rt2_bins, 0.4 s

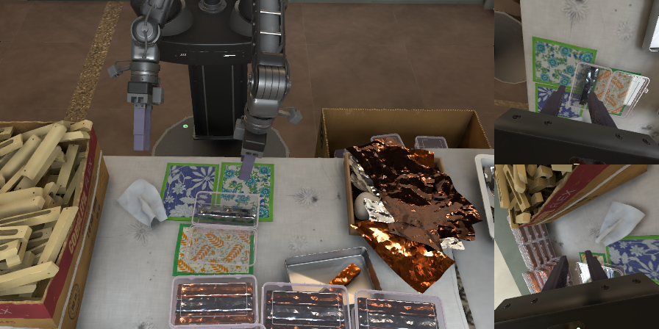R 605 -129 211, 71 -4 -71, -70 5 -71, 35. L 624 115 160, -1 -18 -98, 100 -7 1, 46. Camera 1421 125 1063, -66 -1 -75, -1 100 0

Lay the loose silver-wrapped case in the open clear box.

0 128 128 128 128 128 128 173 127 129 130 128 128 128 148
